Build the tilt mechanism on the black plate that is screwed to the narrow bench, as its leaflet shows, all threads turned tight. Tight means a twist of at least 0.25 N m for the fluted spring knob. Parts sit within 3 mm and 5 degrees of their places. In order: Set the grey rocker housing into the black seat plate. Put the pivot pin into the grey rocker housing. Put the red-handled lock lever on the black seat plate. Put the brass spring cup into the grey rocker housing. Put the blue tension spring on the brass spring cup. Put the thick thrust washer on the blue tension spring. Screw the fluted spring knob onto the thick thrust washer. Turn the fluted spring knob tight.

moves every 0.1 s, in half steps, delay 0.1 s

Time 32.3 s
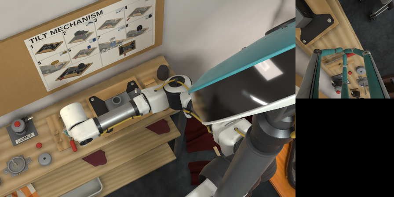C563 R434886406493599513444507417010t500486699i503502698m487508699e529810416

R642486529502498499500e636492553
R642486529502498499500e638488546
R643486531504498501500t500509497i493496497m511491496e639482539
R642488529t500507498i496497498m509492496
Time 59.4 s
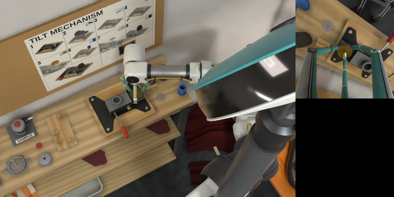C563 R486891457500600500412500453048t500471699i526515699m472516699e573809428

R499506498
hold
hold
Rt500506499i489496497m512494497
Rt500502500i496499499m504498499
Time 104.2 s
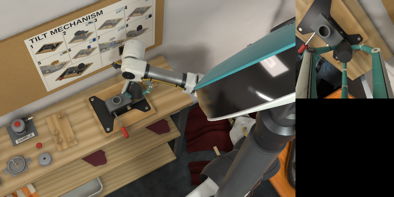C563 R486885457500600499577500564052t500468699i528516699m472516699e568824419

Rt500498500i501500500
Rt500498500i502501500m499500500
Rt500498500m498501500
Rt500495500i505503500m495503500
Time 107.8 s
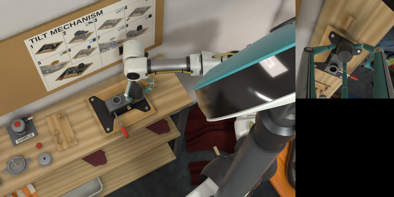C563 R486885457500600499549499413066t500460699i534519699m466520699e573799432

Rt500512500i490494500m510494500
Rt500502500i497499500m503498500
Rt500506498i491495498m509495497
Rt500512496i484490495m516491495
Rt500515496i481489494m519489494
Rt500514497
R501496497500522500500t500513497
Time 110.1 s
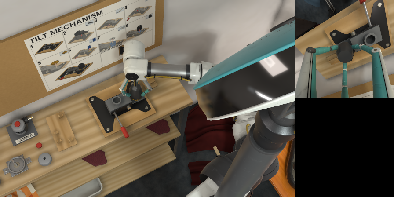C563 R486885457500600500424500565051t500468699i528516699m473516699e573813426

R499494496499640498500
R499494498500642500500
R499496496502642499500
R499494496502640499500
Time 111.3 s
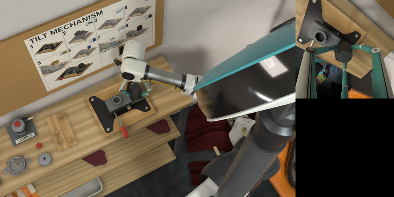C563 R486885457500600500585500552055t500466699i529516699m471517699e568826418

Rt500498500i502502500m498500500
Rt500495500i505503500m494503500
Ri504503500m495503500
hold
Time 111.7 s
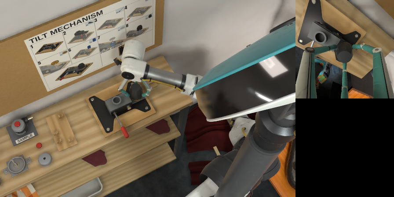C563 R486885457500600500586500551065t500461699i534519699m466520699e568826418

R501498497500486500500t500498500
R501498497500448500500t500499501e509480514
R501498497500406500500
R501498497500376500500
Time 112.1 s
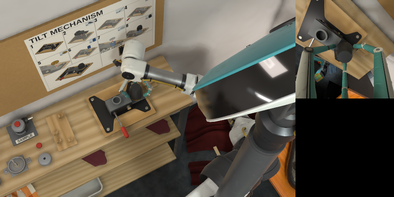C563 R486885457500600500578500563067t500460699i534520699m465520699e568825418

R501498496500364500500
R499496496500362500500
R499498498500360500500e513462525
R499496498500360500500
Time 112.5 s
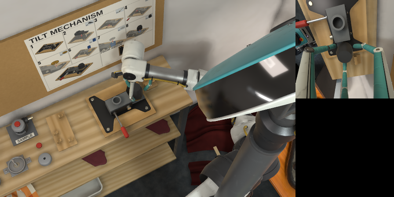C563 R486885457501600500505500600067t500460700i534520699m465520699e571818423

R501498497500360500500
R501496497500360500500
R501496496500360500500
R501498497500360500500
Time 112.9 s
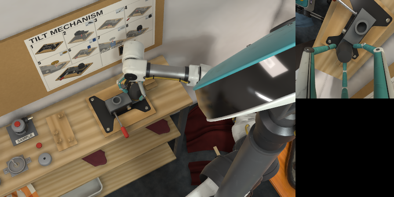C563 R486885457501600500441500581067t500460700i534520699m465520699e572814425

R499498498500360500500
R499498498498360501500e505468515
R499496496500360500500
R501496497500360500500
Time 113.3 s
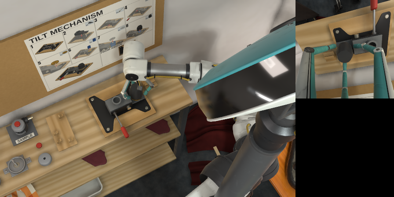C563 R486885457500600500400500506067t500460700i534520699m465520699e573808428

R501496497500360500500
R501498497500360500500
R499496498500360500500
R499498496500360500500
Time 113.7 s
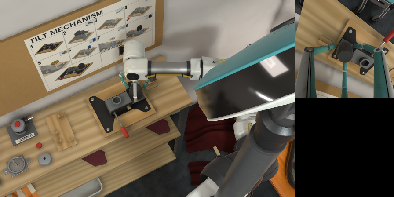C563 R486885457500600500425500434067t500460700i534520699m465520699e574805430

R499496496500360500500e500474511
R499498498500360500500
R501498497500360500500
R501498497500360500500
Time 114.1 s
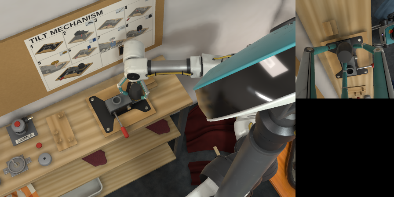C563 R486885457500600500483500401067t500460700i534520699m465520699e574802431

R499496498500374500500
R499496496500412500500
hold
hold
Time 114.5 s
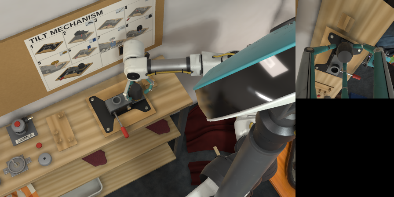C563 R486885457500600499545499411067t500460700i534520699m465520699e573799432

Rt500504500i497498501m503498500
Rt500510500i492496501m508495500
Rt500512500i490494500m510494500
Rt500502499i498499499m502499499
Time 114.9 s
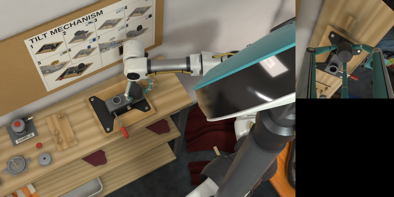C563 R486885457500600499549499413055t500467700i530517700m470517700e573799432

R501498497t500506498i492495497m506497498
Rt500512496i485491495m513492496
R501496497500512500500t500516496i480488494m518489495
R499496498500550500500i482489495
R499496498502592499500e501508497
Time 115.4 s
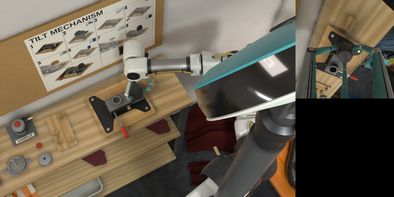C563 R486885457500600499548499412051t500468699i528516699m472516699e574799432

R499496496502624499500
R501496496502636499500t500514497i482489495
R501496496500640500500
R501496497500640500500
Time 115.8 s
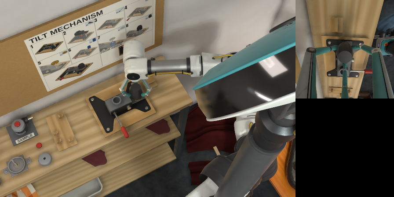C563 R486885457500600500483500401051t500469699i528516699m473516699e574802431

R499496496500640500500
R499496496500640500500e499518492
R499496496500640500500
R499496496500640500500
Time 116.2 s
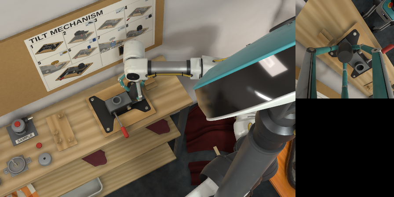C563 R486885457500600500425500434051t500468699i528516699m473516699e574805430

R499496496500640500500
R499496496500640500500
R499496496500640500500
R499496498500640500500e493524488
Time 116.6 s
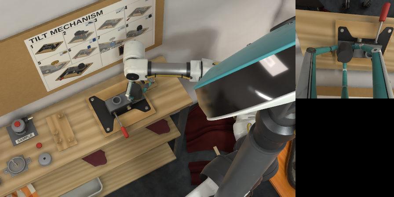C563 R486885457500600500400500506051t500468699i528516699m473516699e574808428

R499494498499642498500
R499494498499642498500
R499496496500642500500
R499494496502640499500
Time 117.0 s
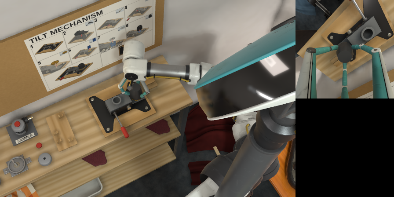C563 R486885457500600500441500581051t500468699i528516699m473516699e572814425

R499494498502640499500e493528486
R499494498500640500500
R499494498500640500500
R499494498500640500500
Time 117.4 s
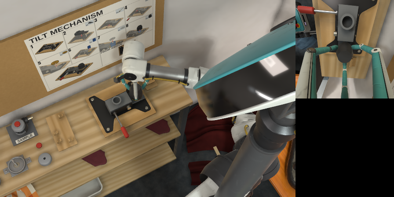C563 R486885457500600500505500600051t500468699i527516699m472516699e571818423

R499494498500640500500
R499494498502628499500t500510498i488493497m511493497e486528478
R499496498502590499500t500502500i497498500m503498500
Rt500499500i501500500m499500500
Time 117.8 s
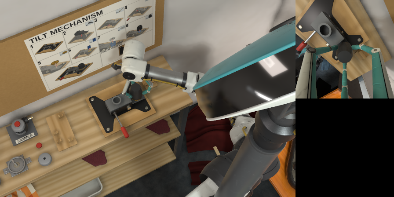C563 R486885457500600500578500562051t500468699i528516699m472516699e568824418

Rt500498500i502500500m499501500
Rt500498500i502501500
Rt500498500i502501500m499501500
R501500496t500495500i505503500m496502500
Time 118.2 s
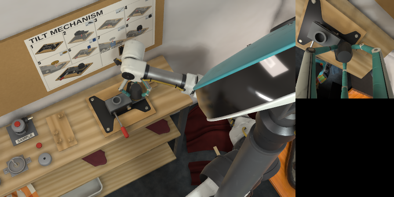C563 R486885458500600500586500551056t500466699i530517699m470517699e568825418

Rt500495500m495503500
Rm496502500
Ri502501500
R501496497500488500500
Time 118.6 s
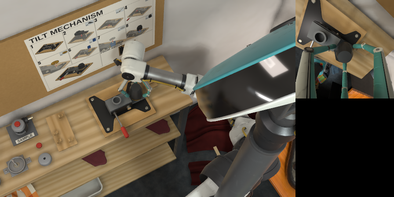C563 R486885457500600500586500552067t500461699i534519699m465520699e568825418

R499496498500448500500t500499500
R499496498500406500500
R499498498500376500500
R501498497500364500500e516462526
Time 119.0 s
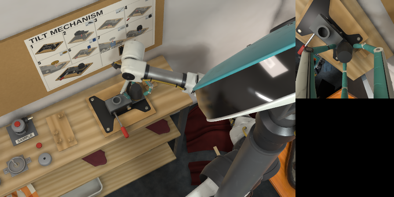C563 R486885457500600500566500575068t500460699i535520699m465520699e569823419

R501496496500362500500
R501496497500360500500
R499496496498360501500
R499496498500360500500
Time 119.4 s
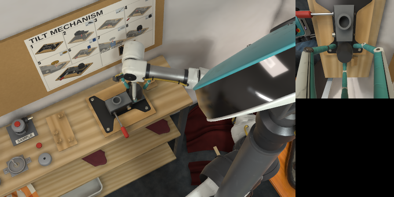C563 R486885457500600501495500600068t500460699i535520699m465520699e571818423

R499498498500360500500
R501498496500360500500e509468518
R501498497500360500500
R501496497500360500500
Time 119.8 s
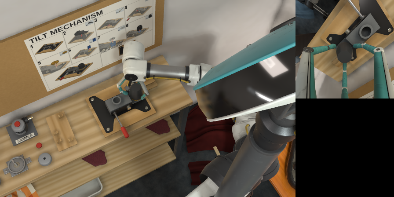C563 R486885457500600501426500568068t500460699i535520699m465520699e572813426

R499496498500360500500
R499496498500360500500
R499498498500360500500
R501498497500360500500e503470514
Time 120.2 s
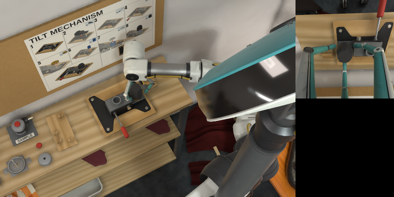C563 R486885458500600501401500487068t500460699i535520699m465520699e574807429

R501498496500360500500
R499496498500360500500
R499496496500360500500
R499496498500360500500
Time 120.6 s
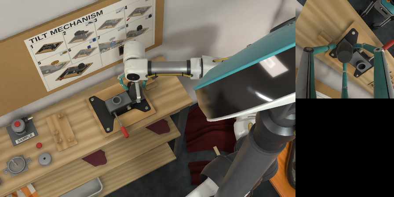C563 R486885457500600500432500427068t500460699i535520699m465520699e574804430

R501498497500360500500
R501496497500360500500
R501498497500360500500e499476509
R499496498500374500500
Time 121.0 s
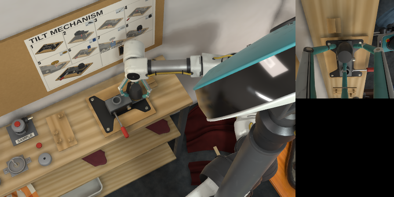C563 R486885457500600499503499400068t500460699i535520699m465520699e574801431

R499498498500412500500
hold
hold
Rt500503500i497499500m503498500
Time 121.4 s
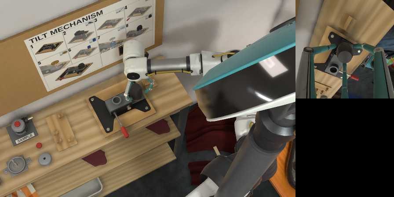C563 R486885457500600499548499412068t500460699i535520699m465520699e573798432

Rt500509500i492496500m508496500
Rt500511500i490495500m510494500
R501496496t500506500i496497500m504498500
Rt500505499i493496498m508495498
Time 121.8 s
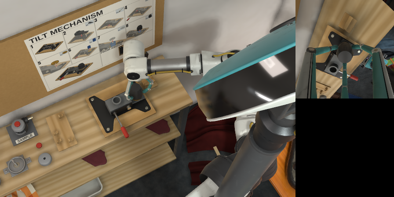C563 R486885457500600499549499413054t500467699i529516699m471517700e573798432

Rt500513496i481489494m519489494
Rt500523493i471484490m529483490
hold
R499496498502512499500
R499496496502554499500
R501496496502598499500
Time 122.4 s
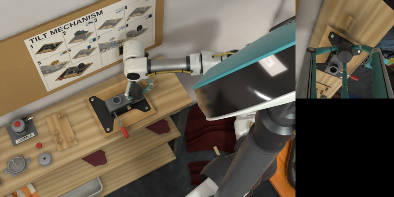C563 R486885457500600499546499411050t500469698i528516699m473516699e573798432

R501496496501630502500
R501496497501644502500
R501496496500648500500e502518493
R499496496500650500500
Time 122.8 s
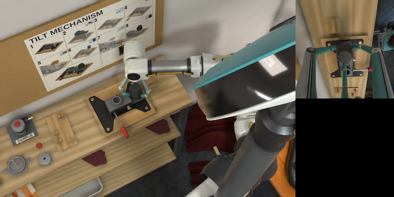C563 R486885457499600500479500402050t500469698i528516699m473516699e574801431

R499496496500648500500
R499496496500648500500
R499496496500648500500
R499496496499650498500
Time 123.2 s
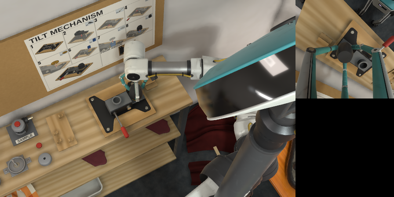C563 R486886457499600500414499449050t500469698i528515699m473516699e574805430

R499494496499650498500e494522489
R499494496499650498500
R499494496502648499500
R499494498502648499500
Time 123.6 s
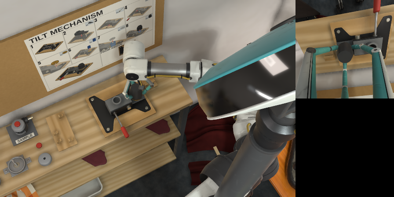C563 R486886457500600500408500539050t500469698i528515699m473516699e573810427

R499494498502650499500
R499494498500650500500t500521495i471486491m527482491e491528486
R499494498500650500500
R499494498500646500500
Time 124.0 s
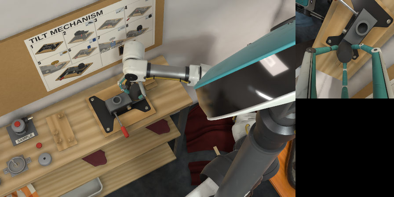C563 R486886457500600500456500590050t500469698i528515699m473516699e572814425

R499494498500636500500
R499494498500622500500
R499494498500604500500
R499494498500584500500i469488491m525480491e492514490
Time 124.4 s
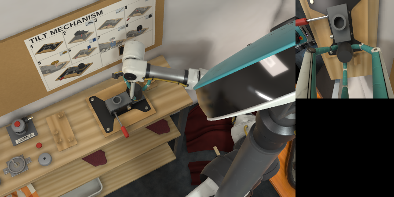C563 R486886457500600500528500596050t500468698i529514699m474517699e571819422

R497494499500554500500i468490491m523479491
R497494499
Ri467491490m522478491
hold
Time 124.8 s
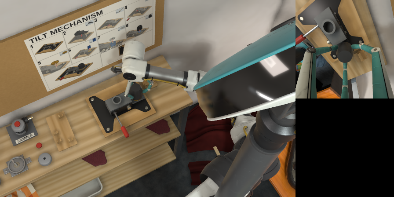C563 R486886457500600499555500584050t500469698i529514699m474517699e570821421

hold
Rt500514497i478493495m515485495
Rt500503499i495498499m504497499
Rt500499500i501500500m500501500
Rt500499500i501501500m499501500
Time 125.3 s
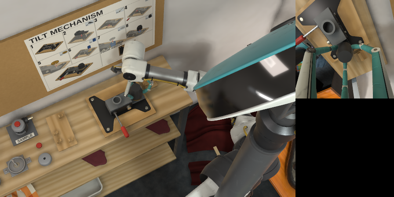C563 R486886457500600500555500583051t500468699i529514699m473517699e570821421

Rt500498500i502501500m499501500
Rt500498500i502501500m499500500
Rt500493500i506504500m494503500
Rt500493500i505505500m492503500
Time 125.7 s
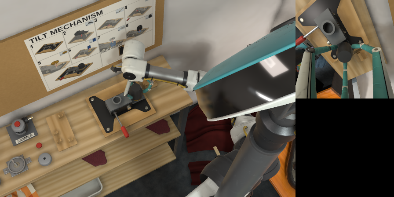C563 R486885457500600500556500583058t500465699i532516699m471519699e570821421

Rm493502500
Rt500498501
R501494497
R501480497i501501500
